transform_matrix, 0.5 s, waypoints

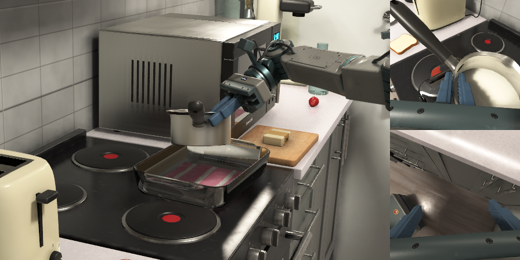R 719 -251 994, 20 38 -90, 86 -52 -3, 110. L 461 752 1089, 12 83 -54, 98 -18 -7, 9. Camera -504 1619 1451, 73 -62 -29, -64 -77 4
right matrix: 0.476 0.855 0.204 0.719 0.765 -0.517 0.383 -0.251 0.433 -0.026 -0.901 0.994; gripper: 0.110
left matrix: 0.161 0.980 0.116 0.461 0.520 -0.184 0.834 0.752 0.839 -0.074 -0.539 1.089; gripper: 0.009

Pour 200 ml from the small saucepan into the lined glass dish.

right matrix: 0.476 0.856 0.204 0.719 0.765 -0.517 0.384 -0.251 0.434 -0.026 -0.901 0.994
left matrix: 0.346 0.937 0.044 0.451 0.407 -0.192 0.893 0.746 0.845 -0.291 -0.448 1.088; gripper: 0.000
